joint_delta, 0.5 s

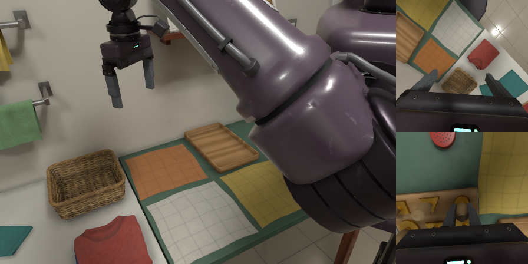R joints 0 117 -68 125 -19 -6 138, 172 -468 67, 0 0 -100, 59 81 0, 24. L joints 131 -1 -117 73 -78 47 159, 512 -17 406, 0 0 -100, 0 100 0, 110. Torso joints 802. Base. Camera 102 451 648, 40 -76 -51, -89 -45 -4

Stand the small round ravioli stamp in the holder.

R499494500496500498499476 L500498499498500501499500
